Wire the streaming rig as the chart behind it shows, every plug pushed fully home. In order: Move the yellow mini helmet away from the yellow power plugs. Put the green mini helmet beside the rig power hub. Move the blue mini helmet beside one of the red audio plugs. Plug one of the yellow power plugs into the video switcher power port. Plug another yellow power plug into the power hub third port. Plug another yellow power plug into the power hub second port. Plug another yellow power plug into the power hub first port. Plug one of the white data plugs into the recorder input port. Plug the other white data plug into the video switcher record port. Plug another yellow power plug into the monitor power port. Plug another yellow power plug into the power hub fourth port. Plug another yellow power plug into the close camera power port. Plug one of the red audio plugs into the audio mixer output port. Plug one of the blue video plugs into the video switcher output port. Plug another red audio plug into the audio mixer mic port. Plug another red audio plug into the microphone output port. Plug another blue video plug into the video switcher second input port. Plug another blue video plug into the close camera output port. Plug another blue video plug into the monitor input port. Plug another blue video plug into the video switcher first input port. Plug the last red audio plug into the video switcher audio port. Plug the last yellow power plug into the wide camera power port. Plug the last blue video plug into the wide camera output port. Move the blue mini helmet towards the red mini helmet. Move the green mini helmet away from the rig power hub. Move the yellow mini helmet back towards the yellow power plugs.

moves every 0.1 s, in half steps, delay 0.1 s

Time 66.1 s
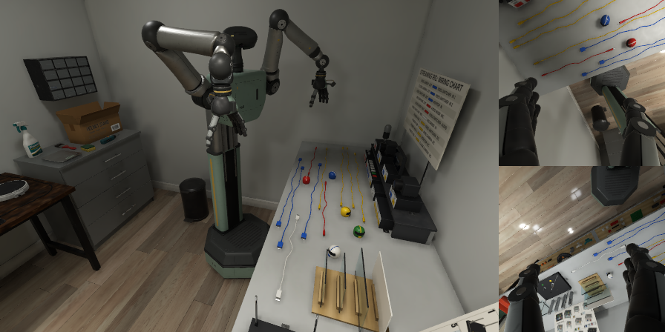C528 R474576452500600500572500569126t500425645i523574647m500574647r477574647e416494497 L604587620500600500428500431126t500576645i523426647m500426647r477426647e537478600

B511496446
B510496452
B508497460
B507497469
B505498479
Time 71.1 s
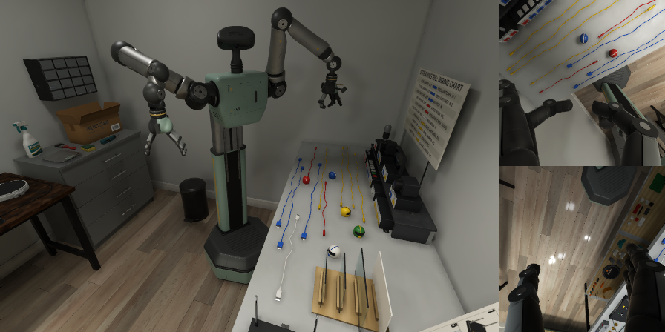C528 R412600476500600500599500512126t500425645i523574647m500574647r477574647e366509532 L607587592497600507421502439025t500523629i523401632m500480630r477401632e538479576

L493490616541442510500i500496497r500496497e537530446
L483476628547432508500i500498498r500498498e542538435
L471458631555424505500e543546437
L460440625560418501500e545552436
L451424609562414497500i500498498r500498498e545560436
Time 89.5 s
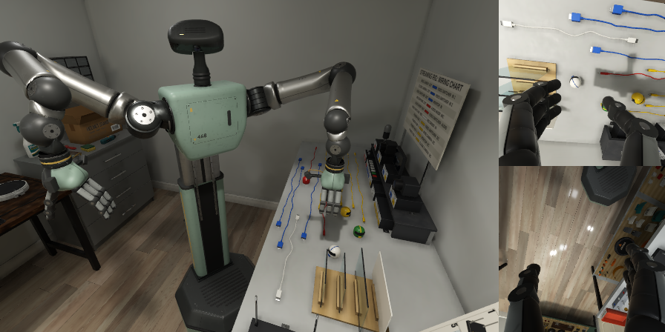C528 R385600377500600500599500513126t500425645i523574647m500574647r477574647e339509433 L570635429500600500530500595063t500541645i523460646m500460647r477460646e589532495

L551538574
L550538577e517542582
L549538578499502498500e512550582
L550538580e505542583
L550538577500502500500e500542582
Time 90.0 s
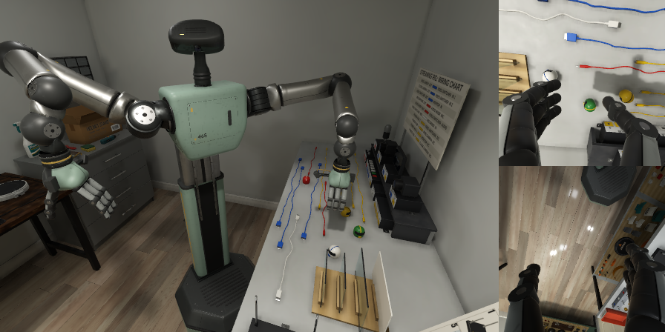C528 R386600377500600500599500513126t500425645i523574647m500574647r477574647e339509433 L584646448500600499531501595063t500541645i523460646m500460647r477460646e594544517

L550538577498502501500e494548581
L552538579
L550536577
L552536576502502499500
L549536571503502498500
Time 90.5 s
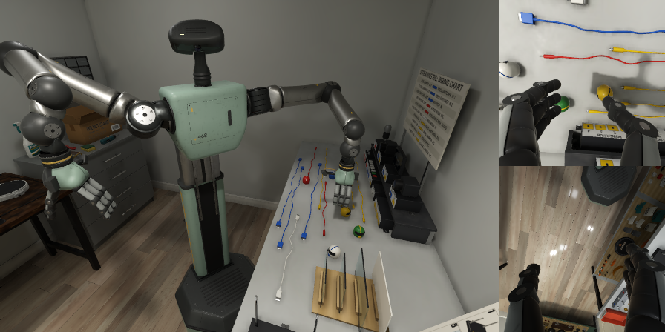C528 R386600377500600500599500513126t500425645i523574647m500574647r477574647e339509433 L599656469499600498532502595063t500541645i523460646m500460647r477460646e591555538

L547534565504500499500
L541530550
L529528516
Re502500496 L516524488e509508474
L506512484
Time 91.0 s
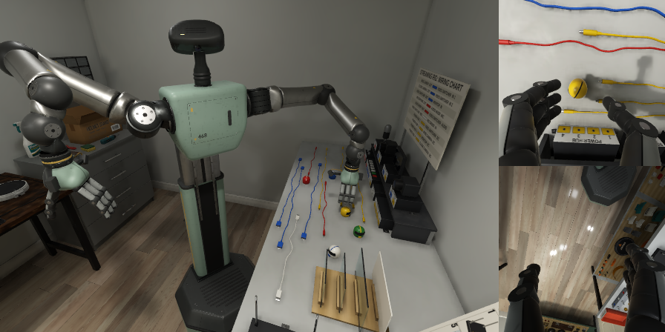C528 R386600378500600500599500513126t500425645i523574647m500574647r477574647e339509433 L611666483499600500533500595063t500541645i523460646m500460647r477460646e589559544

hold
hold
hold
hold
hold
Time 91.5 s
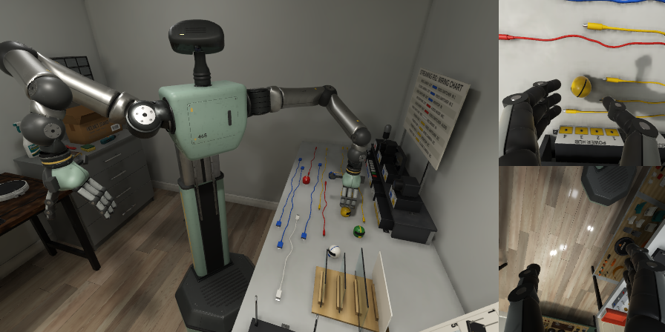C528 R386600377500600500599500513126t500425645i523574647m500574647r477574647e339509433 L612668480500600500533500595063t500541645i523460646m500460647r477460646e590560542

L499498498
hold
hold
hold
L503520500
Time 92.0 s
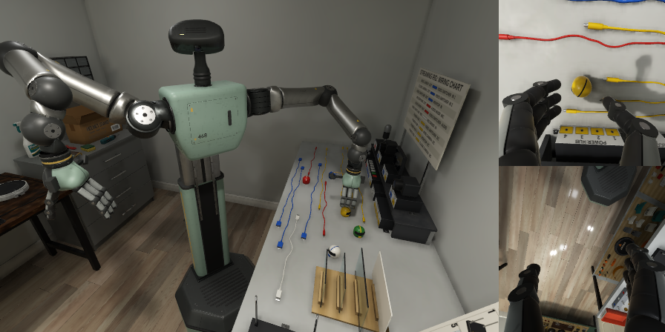C528 R386600377500600500599500513126t500425645i523574647m500574647r477574647e339509433 L612668480500600500533500594063t500541645i523460646m500460647r477460646e590560542

L508544497
L508554497
L504554499
R498500501 L501546502500500497500
L500530503
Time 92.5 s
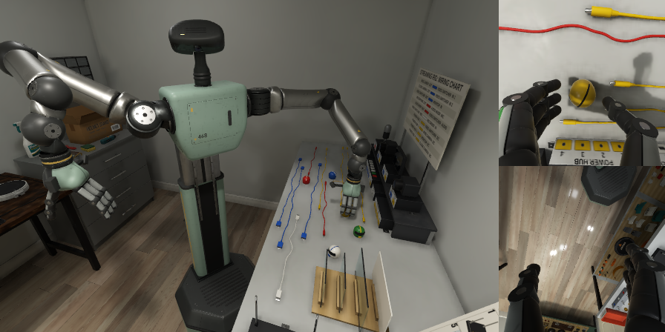C528 R386600377500600500599500513126t500425645i523574647m500574647r477574647e339509433 L613680479499600500533500594063t500541645i523460646m500460647r477460646e592562536

L498514504
hold
L498498501
hold
Lt500498500i500502500m500502500r500502500
Lt500495500i500505500m500505500r500505500
Lt500491500i500509500m500509500r500509500
